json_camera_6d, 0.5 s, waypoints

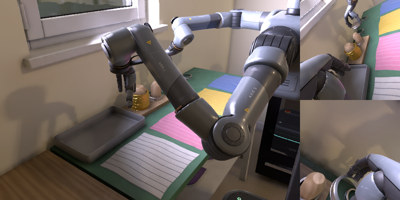R 74 -144 1262, 2 90 45, -71 -30 64, 65, tips 17 5 123, 27 86 125, 6 87 125, -13 42 57. L -66 -14 821, 3 90 44, 5 43 -90, 96, tips 17 13 122, 29 -106 123, 6 -107 125, -18 -107 121. Base. Camera 1344, -3 -90 -43
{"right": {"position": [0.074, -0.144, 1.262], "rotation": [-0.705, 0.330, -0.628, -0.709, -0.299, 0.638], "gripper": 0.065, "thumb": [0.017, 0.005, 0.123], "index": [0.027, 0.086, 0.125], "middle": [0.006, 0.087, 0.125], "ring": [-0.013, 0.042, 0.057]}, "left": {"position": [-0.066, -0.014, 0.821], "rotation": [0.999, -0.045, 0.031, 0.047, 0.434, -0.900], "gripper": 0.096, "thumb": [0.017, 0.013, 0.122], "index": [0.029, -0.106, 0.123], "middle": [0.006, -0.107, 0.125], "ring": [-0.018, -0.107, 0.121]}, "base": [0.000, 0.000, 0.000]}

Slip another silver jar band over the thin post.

{"right": {"position": [0.031, -0.113, 1.227], "rotation": [-0.668, 0.342, -0.661, -0.744, -0.287, 0.604], "gripper": 0.051, "thumb": [0.017, 0.015, 0.124], "index": [0.027, 0.080, 0.125], "middle": [0.006, 0.081, 0.124], "ring": [-0.013, 0.042, 0.057]}, "left": {"position": [-0.066, -0.014, 0.820], "rotation": [0.998, -0.046, 0.031, 0.047, 0.435, -0.899], "gripper": 0.096, "thumb": [0.017, 0.013, 0.122], "index": [0.029, -0.106, 0.123], "middle": [0.006, -0.107, 0.125], "ring": [-0.018, -0.107, 0.121]}, "base": [0.000, 0.000, 0.000]}
